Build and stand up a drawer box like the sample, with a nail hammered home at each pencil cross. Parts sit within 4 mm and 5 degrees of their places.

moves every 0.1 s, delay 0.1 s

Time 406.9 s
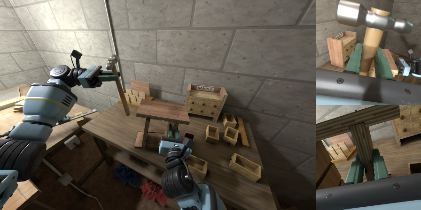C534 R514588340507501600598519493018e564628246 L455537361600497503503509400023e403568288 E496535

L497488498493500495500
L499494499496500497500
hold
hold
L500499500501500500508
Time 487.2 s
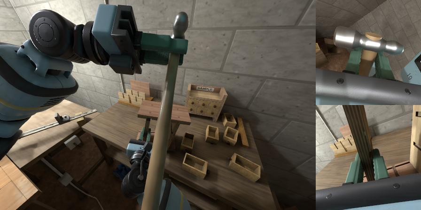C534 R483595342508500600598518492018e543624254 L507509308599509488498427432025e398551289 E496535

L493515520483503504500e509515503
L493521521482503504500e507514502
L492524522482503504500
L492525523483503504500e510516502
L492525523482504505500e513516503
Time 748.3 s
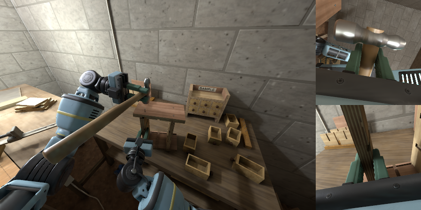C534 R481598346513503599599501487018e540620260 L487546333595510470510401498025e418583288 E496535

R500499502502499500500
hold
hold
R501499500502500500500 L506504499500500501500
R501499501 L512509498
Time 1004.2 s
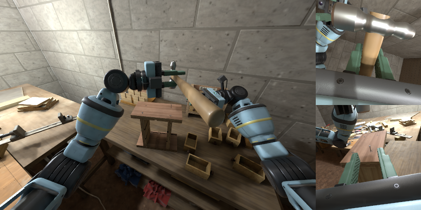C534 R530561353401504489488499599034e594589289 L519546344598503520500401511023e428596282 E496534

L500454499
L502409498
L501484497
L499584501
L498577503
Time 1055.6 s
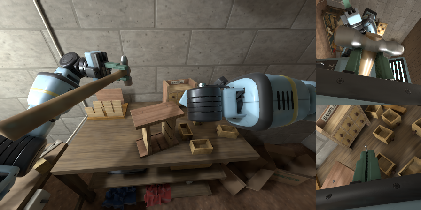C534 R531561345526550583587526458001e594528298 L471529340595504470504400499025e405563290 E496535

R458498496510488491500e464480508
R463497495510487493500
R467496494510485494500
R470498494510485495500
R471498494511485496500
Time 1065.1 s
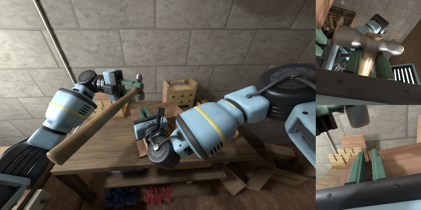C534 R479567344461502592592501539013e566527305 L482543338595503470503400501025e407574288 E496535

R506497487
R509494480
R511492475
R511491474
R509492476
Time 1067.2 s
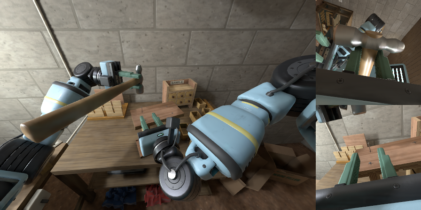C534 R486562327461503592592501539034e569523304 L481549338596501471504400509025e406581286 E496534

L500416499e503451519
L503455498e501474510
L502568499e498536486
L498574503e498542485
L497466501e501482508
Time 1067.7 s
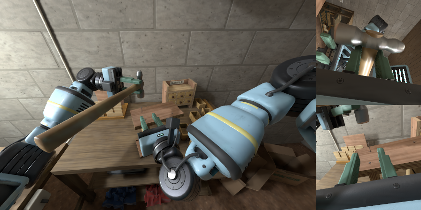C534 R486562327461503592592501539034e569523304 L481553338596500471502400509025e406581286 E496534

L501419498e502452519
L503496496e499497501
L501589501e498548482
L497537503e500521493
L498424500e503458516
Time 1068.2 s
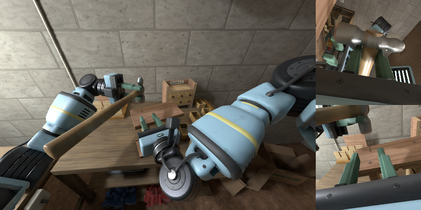C534 R487562327461503592592501539034e569523303 L481553337595498470500400509026e407580286 E496535

L502439498e501465513
L503544497e499524491
L500585502e498547483
L497491502e500496502
L500415499e503450520
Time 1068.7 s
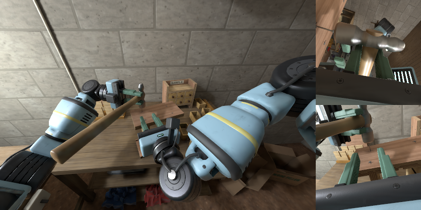C534 R487562327461503592592501539034e570523303 L482553337595499470501400509025e407578286 E496535

L503474497e500485506
L502582500e498543483
L497558503
L497441501e502469512
L502426498
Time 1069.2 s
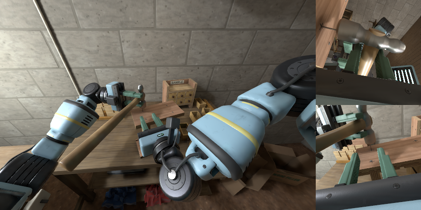C534 R487562327461503592592501539034e570522303 L481550338596499470502400510025e408574288 E496535

L503522496
L500590501e498548482
L497514503e499507497
L499415500e502451519
L503455497e500475510
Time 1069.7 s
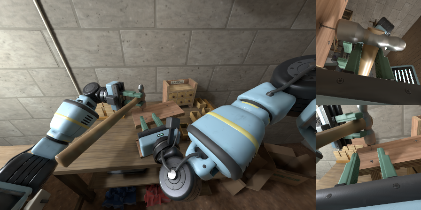C534 R487562327461503592592501539034e570523303 L481545338595499470502400510025e408571289 E496535

L503567498e498535486
L498574503
L497467502
R501499500 L501419498e502454518
L503495496e498496501
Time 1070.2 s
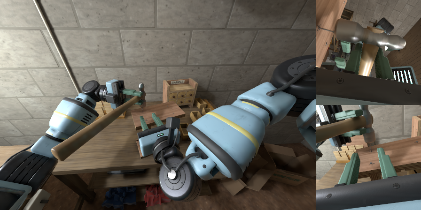C534 R487562327461503592592501539034e570522302 L481539338595499470502400509025e408570289 E496535

L501588501e497546482
L497538503e500522493
L498423500e503459516
L502439498e501465513
L503545497e498523490
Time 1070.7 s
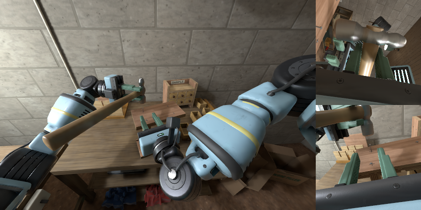C534 R487562327461503592592501539034e570522303 L481534338595500470503400508024e407569289 E496535

L499584502
L497489502
L500416499e502451519
L503475497e498484505
L502582500e497542483
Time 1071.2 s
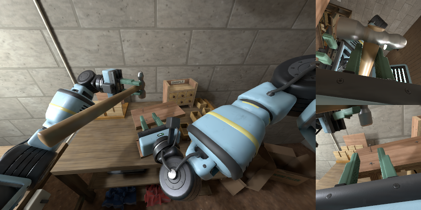C534 R487562327461503592592501539034e569523303 L481533337595501470503400508024e407571289 E496535

L498570503
L497482500
L501463499
L502474498
hold
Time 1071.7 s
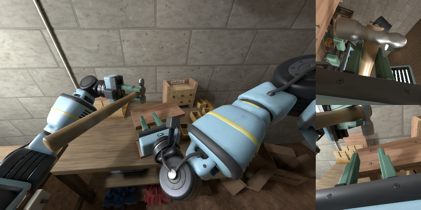C534 R486562327461503592592501539034e569523303 L481545337595501470504400509024e407576287 E496535

hold
hold
hold
hold
hold
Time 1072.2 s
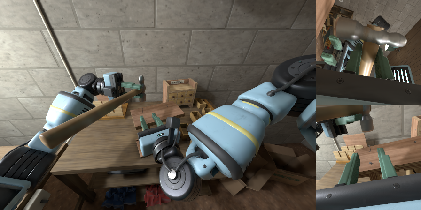C534 R487562327461503592592501539034e569523303 L481545337595500470503400509024e407576287 E496535

hold
L497464495e496481505
L495445490e494473507
L496509492e493508494
L499598499e496553477
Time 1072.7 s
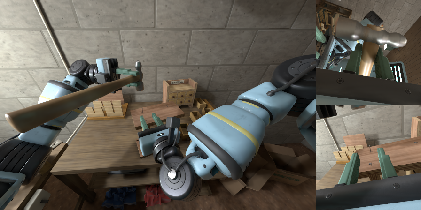C534 R486562327461503592592501539034e569523304 L480537335596502471504400508024e404573288 E496535

L499558502e499532487
L499442500e502470514
L502426498e501458518
L502520497e499510495
L500589502e498547480
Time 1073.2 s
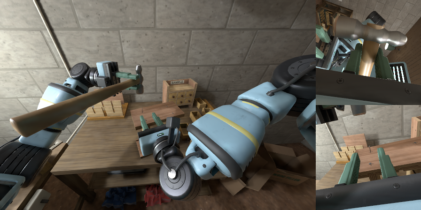C534 R486562327461503592592501539034e569523304 L480543335595502470504400508024e404576287 E496534

L497516503e500509497
L499415500e503454520
L502454497e500475511
L503567498e498535485
L498574503
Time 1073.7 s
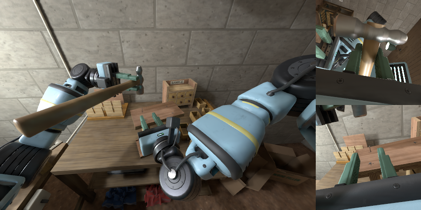C534 R486562327461503592592501539034e569523304 L480549335596501470504400508024e404579286 E496534

L497466501
L501418498e502453520
L503496496e498496500
L501589501e498545480
L498538503e500521492
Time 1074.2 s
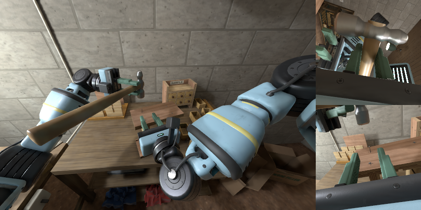C534 R486562327461503592592501539034e569523304 L480554335596501470503400509024e404582284 E496534

L498423501e502459518
L502438498e500466515
L503545497e499524489
L499585502e499546481
L497491502e500496502
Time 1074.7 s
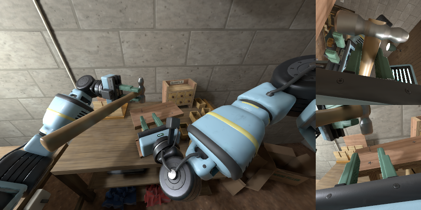C534 R487562327461503592592501539034e570523303 L480555335596499470501400509024e405583283 E496534

L500414499e502452520
L503473497e500485506
L502582499e499542482
L498560503e499533487
L497442501e501470513
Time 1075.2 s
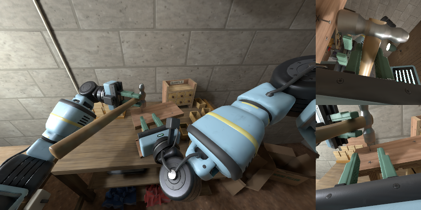C534 R487562327461503592592501539034e570523303 L480555335595498470501400509024e405583283 E496534

L501426498
L503522497e499511495
L500592501e499548480
L497537502e500520491
L499466500e500482508
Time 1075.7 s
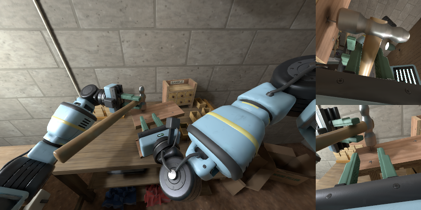C534 R487562327461503592592501539034e570523303 L480555335595499470501400508024e405583283 E496535

L503464499e500480509
L502486498e500493503
hold
hold
hold
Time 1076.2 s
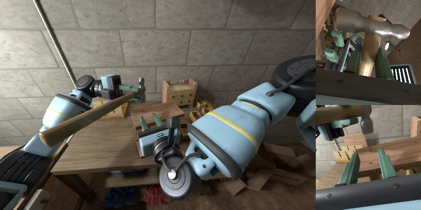C534 R487562327461503592592501539034e570523303 L480546335595500470503400509024e405578285 E496535

L501488499
L500477500501500500500
L496472500505497501500
L493476500510494502500
L490482500513491503500
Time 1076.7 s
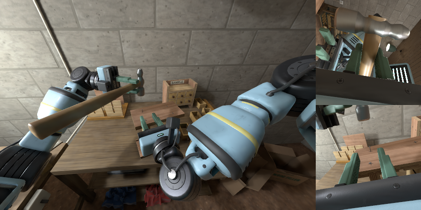C534 R487562327461503592592501539034e569523303 L479536335597504475505400502024e403573287 E496535

L488488501514490503500e480492494
L488492501515490504500
L488493501516490504500
L488492500516490504500
L487492501515490504500
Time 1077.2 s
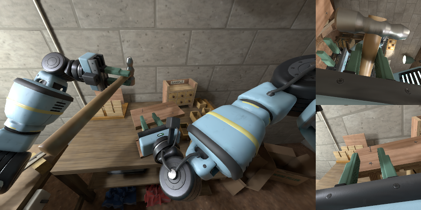C534 R487562327461503592592501539034e570523303 L472532336599516496515404475024e393570283 E496535

L487491501515490504500
L487491501515490504500
L488491501515490503500e483496489
L488491502515490503500
L487491502516490504500
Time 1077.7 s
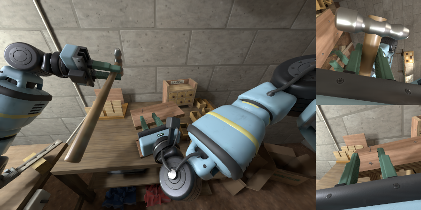C534 R487562327461503592592501539034e570523303 L465527337596521521528416453024e384568277 E496535

L487491501515490504500
L487490501515490504500
L487490501515490504500
L487491501516490504500
L486490501516490504500
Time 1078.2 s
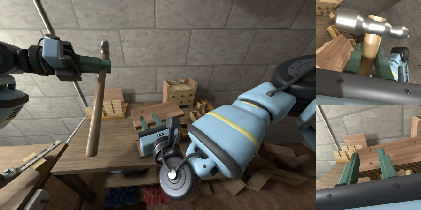C534 R487562327461503592592501539034e570523303 L458522338587519546547438437024e377567271 E496535

L486489501515490504500
L486489501515490504500
L487490500515490503500e488498487
L487489500515490503500
L486489500516490504500
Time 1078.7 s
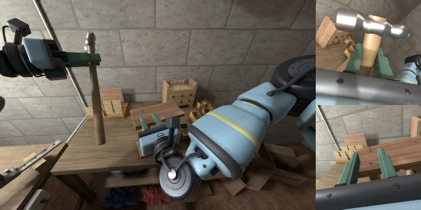C534 R487562327461503592592501539034e570523303 L451517338576510564561458433024e371567265 E496535

L486489500516490504500
L486489500515489504500
L486488500515489504500
L486488500515490504500
L487489500515491504500
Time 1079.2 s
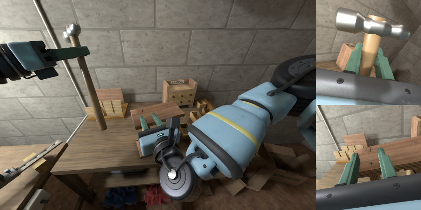C534 R487562327461503592592501539034e570523303 L443511338562494578577483438024e367568259 E496535

L488489499514491503500
L489491499512492503500
L492492499509494502500
L494494499507495502500
L497496499
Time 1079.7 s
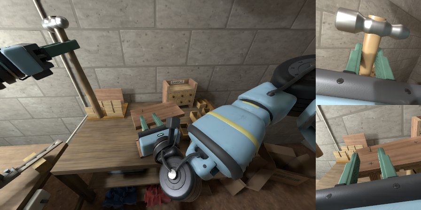C534 R487562327461503592592501539034e570523303 L438507338552481583585499447024e367571256 E496535

hold
hold
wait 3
L500500501
hold
hold
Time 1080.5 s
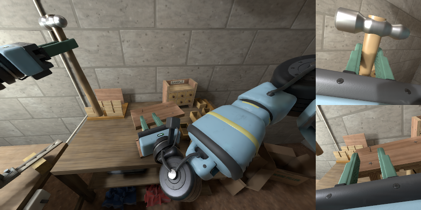C534 R487562327461503592592501539034e570523303 L437507338551480583585500447024e367571256 E496535

hold
L500499500501500500510
L500499500501500500505
L500500500
hold
hold
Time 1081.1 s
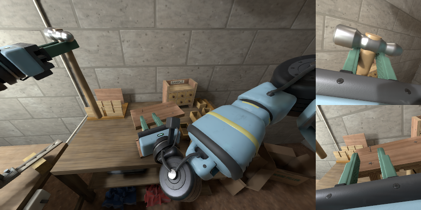C534 R487562327461503592592501539034e570523303 L437507338551480583585500447029e367571256 E496535

hold
L500500500497500501500
L501501500493500504500
L501502499490500507500
L500502499489500508500
